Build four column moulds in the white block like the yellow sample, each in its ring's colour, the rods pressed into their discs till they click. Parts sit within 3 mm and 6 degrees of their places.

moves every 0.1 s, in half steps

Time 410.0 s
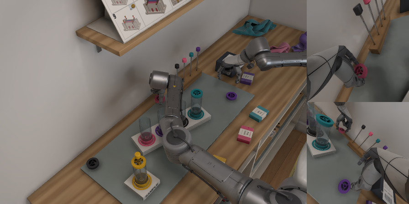C544 R571741533500600500413500549045t512509634i516593636m507547580r489543571e680713520 L487758523500600500517500402031t513484634i517421635m507453572r489455564e504711410

Lt501483498m500500497r500499497
Lt501483498m500500497r500499497
L500494494t501483498m500499498
L499482487t500484498m500499498r500499499
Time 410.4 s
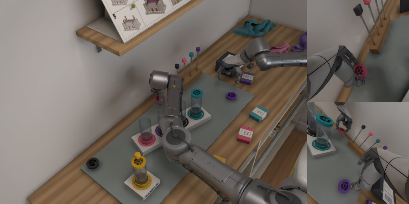C544 R571741533500600500413500549045t512509634i516593636m507547580r489543571e680713520 L487757523500600500517500402031t513484634i517421635m507452569r489454561e504711410

L496466479t500484498m500499499r500499499
L491454462t500484498m500499499e469478474
L487446446t500484498e457476455
L482442429t500484498e449476441
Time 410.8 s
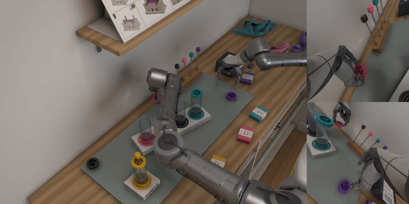C544 R571741533500600500413500549045t512509634i516593636m507547580r489543571e680712520 L485747515499600501518501402031t513484634i517421635m507451568r489453560e496707403

L479440418t500484498
L478442413t500484498
L478442413t500484498
L479444412t500484498
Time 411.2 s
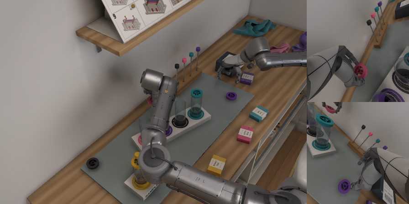C544 R571741533500600500413500549045t512509634i516593636m507547580r489543571e680713520 L480735497499600501518501402031t513484634i517421635m507451568r489453560e485702386

L478446410t500484497
L475448408t500484497e470472426
L475452408t500484498
L476460412t500484498
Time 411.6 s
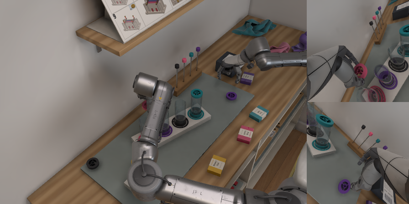C544 R571741533500600500413500549045t512509634i516593636m507547580r489543571e680713520 L475725478499600501518501402031t513484634i517421635m507451568r489453560e478697368

L479470418t500484498
L482488432t500483498
L487506446t500483498
L492518469t500484498
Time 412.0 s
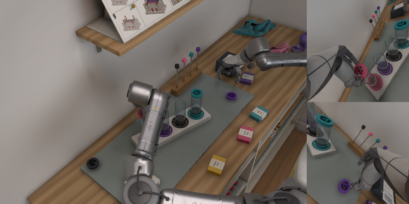C544 R571741533500600500413500549045t512509634i516593636m507547580r489543571e680713520 L471724465500600501518501402031t513484634i517421635m507451568r489453560e475696355

L497520486t500484498
L500514494t500484497
L500506497t500483497
Lt500483497
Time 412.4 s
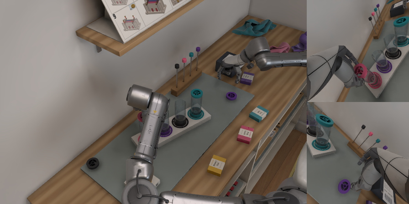C544 R571741533500600500413500549045t512509634i516593636m507547580r489543571e680713520 L471726464500600500517500402031t513484634i517421635m507451568r489453560e475698353

Lt500484498
Lt500484498
Lt500484498
Lt500484498
L500502497t500484498
L500508497t500484498
L500512497t500483498
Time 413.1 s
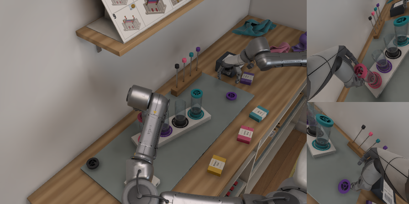C544 R571741533500600500413500549045t512509634i516593636m507547580r489543571e680713520 L471727464500600500517500402031t513484634i517421635m507451568r489453560e475699353

L502512496t500483498
L503512497t500484498
L500510497t500484497
L500506497t500484497
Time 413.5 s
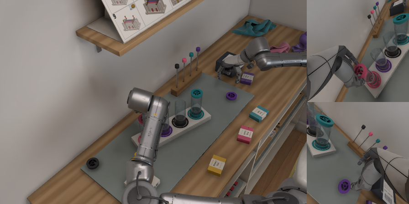C544 R571741533500600500413500549045t512509634i516593636m507547580r489543571e680713520 L471730464500600500517500402031t513484634i517421635m507451568r489453560e475700353

Lt500484497
Lt500484498
Lt500484498
Lt499488499i501512498
Lt500496500i500504500
L500500497t500500499i500499500
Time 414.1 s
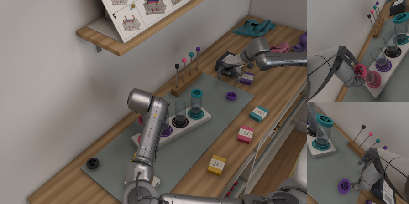C544 R571741533500600500413500549045t512509634i516593636m507547580r489543571e680713520 L471731464500600500517500402033t513485634i516420635m507451568r489453560e475701352

Lt500501500
Li500499500
Lt500501500
L500494497t499502500i500497500
L500480497t499505500i500492500m500501504r500501503
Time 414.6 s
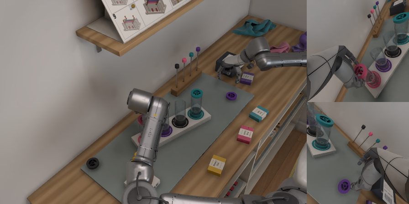C544 R571741533500600500413500549045t512509634i516593636m507547580r489543571e680713520 L471731464500600500517500402036t513487634i516418635m507451568r489453560e475701353

L497466494500498500500t499506500i500490500m500501506r500501505
L479462487t499504500i500492500m500500506r500501506
L457470475500496500500t500501500m500500507r500501506e499478487
L436492465500494500500t500499500m500500506r500501505
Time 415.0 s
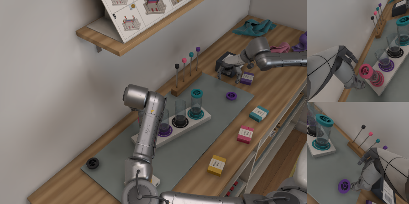C544 R571741533500600500413500549045t512509634i516593636m507547580r489543571e680712520 L466724462500600500519500402046t512492634i516408635m507452575r489455567e475696351

L420516457500494500500m500501505r500502504
L416534456500494500500r500501503
L417538457500494500500
L419542459501494501500
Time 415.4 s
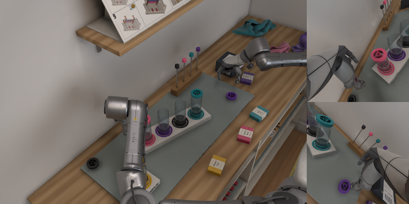C544 R571741533500600500413500549045t512509634i516593636m507547580r489543571e680712520 L449730453501600500524500403044t512491634i516408635m507453580r489457571e474699345

L420544457501492501500
L422546459499492501500
L423548460499494501500
L426552463501494501500
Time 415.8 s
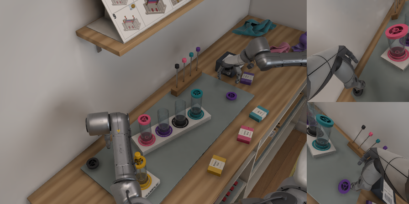C544 R571741533500600500413500549045t512509634i516593636m507547580r489543571e680712520 L431740445500600500528499404044t512491634i516408635m507453580r489456571e474704342

L429554463501492501500
L437556466
L447554471499494501500
L462548478e503516509
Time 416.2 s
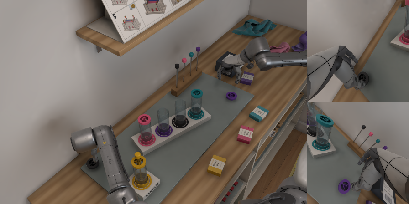C544 R571741533500600500413500549045t512509634i516593636m507547580r489543571e680712520 L417753438501600500533500406044t512491634i516408635m507453580r489456571e474710342

L476542487501496501500
L487534493
L496524496
L503514497
